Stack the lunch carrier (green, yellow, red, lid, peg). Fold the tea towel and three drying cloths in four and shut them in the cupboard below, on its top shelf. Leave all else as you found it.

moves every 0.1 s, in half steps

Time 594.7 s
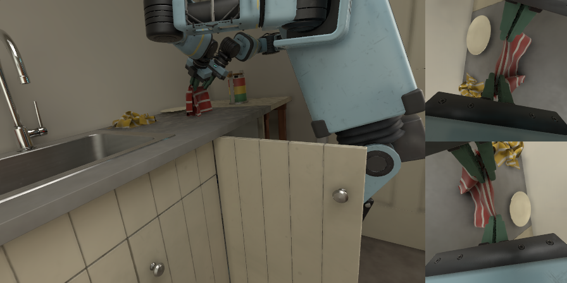C515 R488506529435574518438435544003e582463569 L476507511461574555561566456009e473458408

R522520485502500501500 L520520483
R522518485501500498500 L520520483e498502495
R522518485499500497500 L520518483
R523520486499500497500e502502501 L520516483499498497500
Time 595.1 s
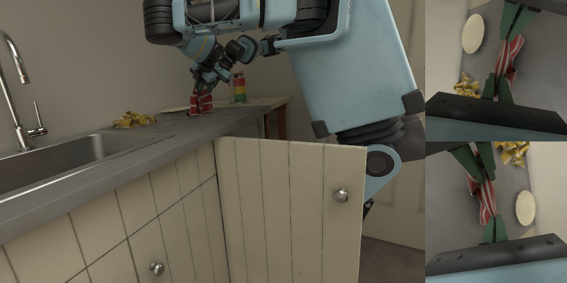C515 R493510525435574518438435544003e583466569 L482512507461574555561566456009e472460406

R522518485499500497500 L520516483497500497500
R522518485 L519518482497500497500
R522518483500500496500 L520520483
R524518484498500495500 L521518481497498497500
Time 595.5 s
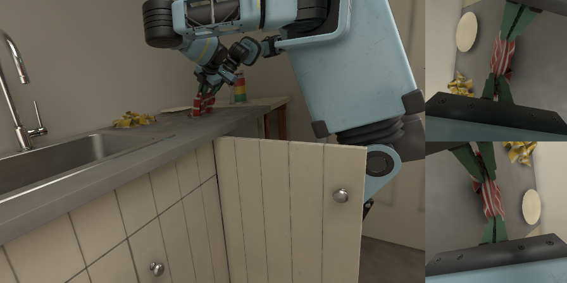C515 R498514521436575517437436544003e583466570 L486515504463575554563564455009e472462405

R525516482498500495500 L523516482497500497500
R525514482496502494500 L524514480495500496500
R528512479494502493500 L527514477494500493500
R531510478495500491500 L530510476493500491500
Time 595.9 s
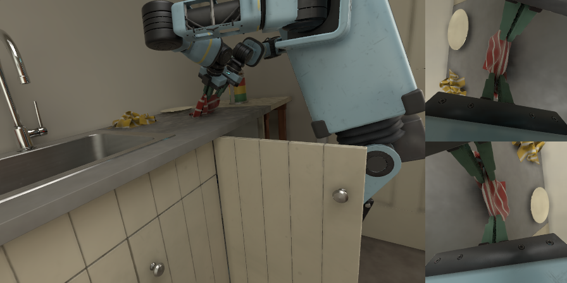C515 R503516517439578515435440547003e583468570 L491518500465578553565560454009e472463404

R531508478495500491500 L530510476493500491500
R529508478495500491500 L528510475492498492500
R528510479493500491500 L526510479492498492500e500496500
R525512482495500491500 L524512480492500492500e500496500
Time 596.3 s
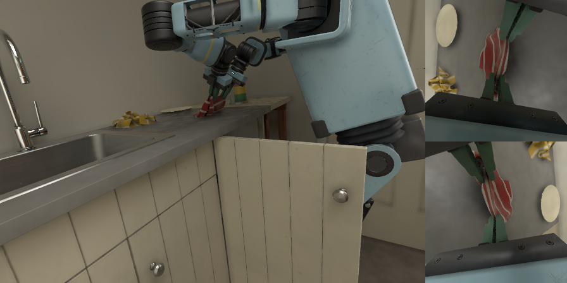C515 R509519512444582511431447549003e583469570 L498520495471583548569553451009e472463404

R522514485495500491500 L520514483494500493500e499500497
R522516485495500491500 L518516484494500493500
R519514486496500494500 L517514486496500494500
R518516488496500494500 L517516486496500494500
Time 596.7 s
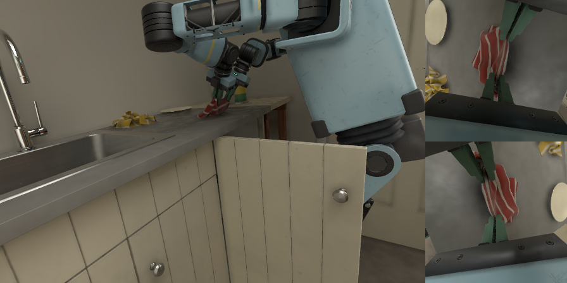C515 R514522509448585509429451551003e583470569 L502523491475585546571548449009e472464404

R518516488497500492500 L515516485496500494500
R518516488497500492500 L515516485494500493500
R519518486497500492500e496502498 L517518486494500493500
R518518488497500492500 L517518486494500493500
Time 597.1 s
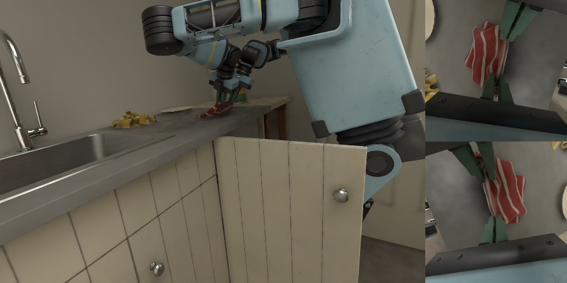C515 R517525506452588506426456552003e583472569 L506527488479588543573543448009e472466403

R518516488495500491500 L517518486494498493500
R518518488495500491500 L516518487494498493500
R518520488495500491500 L516518487494500493500
R518518488495500491500 L514518487494500493500
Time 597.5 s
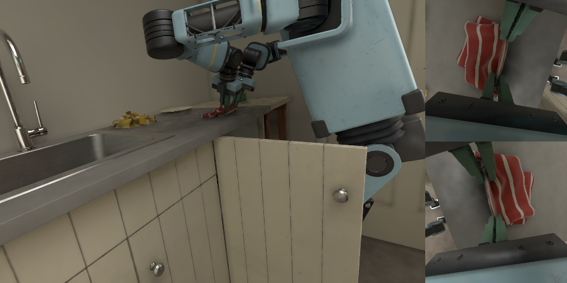C515 R521529504457590503424463553003e583474569 L509531486483590540576537446009e472469403

R515514489496500494500 L514516488494500493500
R511510494498500495500 L510510491
R506508496497500497500 L504506495
R503504499 L502502496498500499500
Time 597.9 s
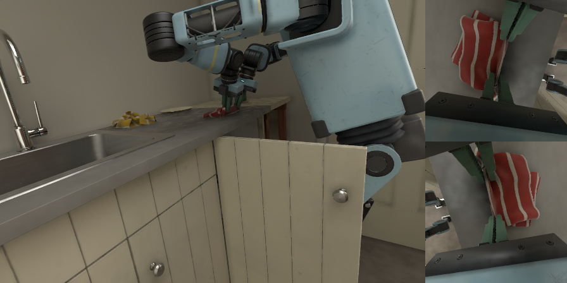C515 R523531502460591501423466554003e583475569 L511533484486591538576535446009e472470403

hold
L498500499
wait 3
L500500500500500500509
hold
L501500498498500499510
L499500497498500499508
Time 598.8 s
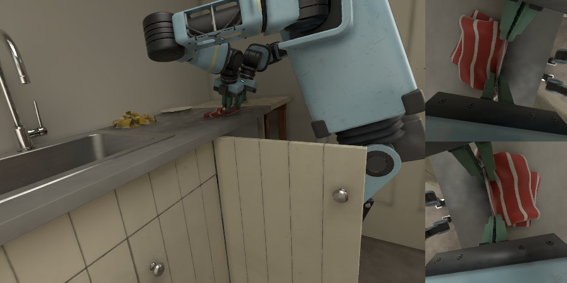C515 R523531502460591501423466554003e583475569 L511533484486592538577534445009e472470403

L499498497500500500516
hold
L502498501500500500509
L502496501
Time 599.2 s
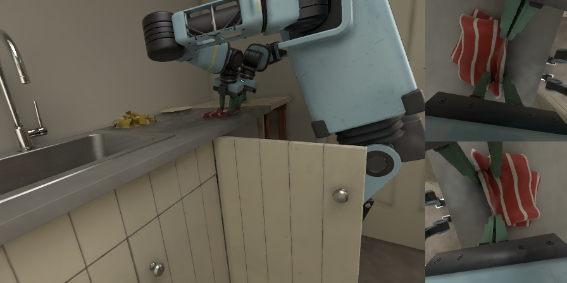C515 R523531502460592501423466554003e583475569 L511532484486592538577534445034e472470403

L500494500
L500488500
L500482500
L499478502
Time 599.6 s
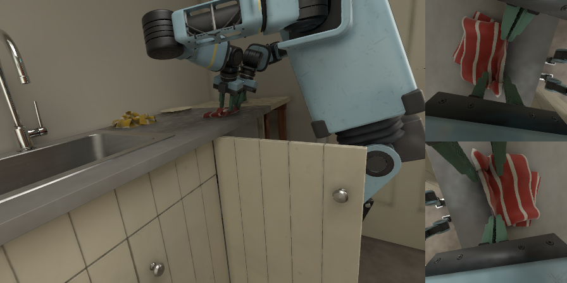C515 R523531502460592501423466554003e583475569 L511530484486592537577534445034e472468403

L499476502500500500504
L495476502498500499500
L490480502497500497500
L479486504495498491500e498482490
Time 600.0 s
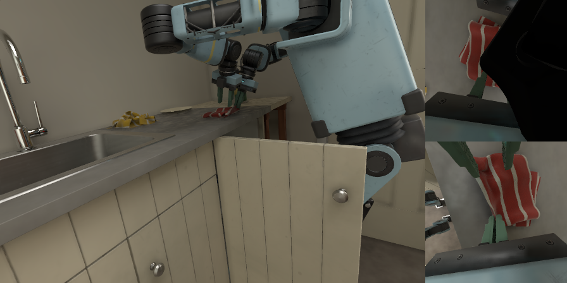C515 R523531502460592501423466554003e583475569 L510525484487592536577533445038e472465402

L468492504490498487500
L457494503487496484500
L455496503486496481500
L456498505486496481500
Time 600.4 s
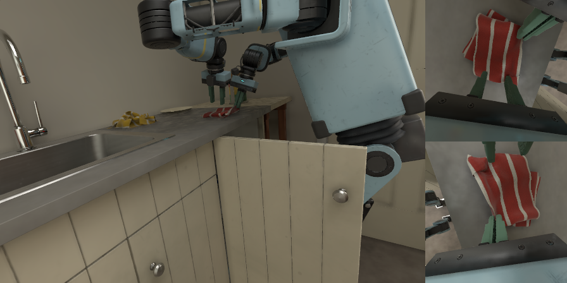C515 R523531502460592501423466554003e583475569 L502523485497596528581518445038e471463399

L456498505486496483500
L459498504487496484500
L464496502491496485500
L475498502493498491500
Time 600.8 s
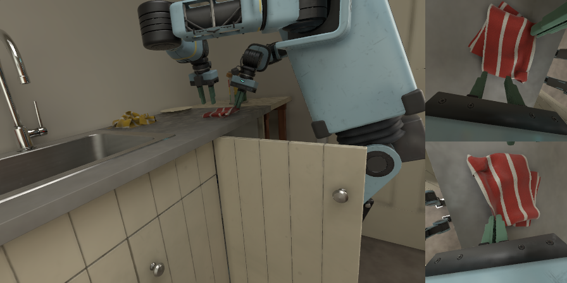C515 R523531502460592501423466554003e583476569 L493523486509598519584503446038e471464400

L487500501495500496500
L496500500
hold
L500500500500500500500
hold
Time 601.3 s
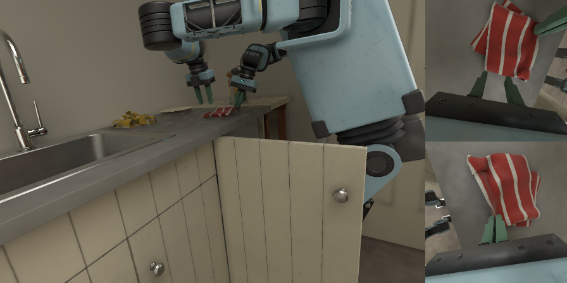C515 R523531502460592501423466554003e583476569 L491523486511598517584500446038e471464400

hold
L500502500500502500500
L500506500497504501500
L502514501494510504500
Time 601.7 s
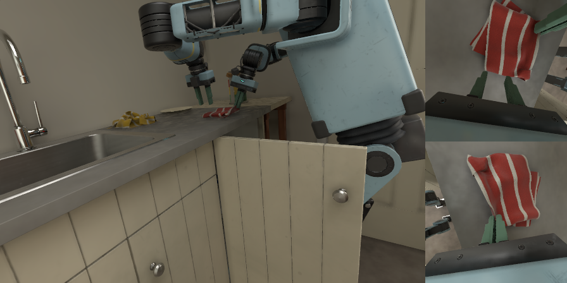C515 R523531502460592501423466554003e583476569 L491524486511598516583500444038e471465401

L504522502493518506500
L502528501492520508500
L502528501491518507500e505500524
L503526499493514506500
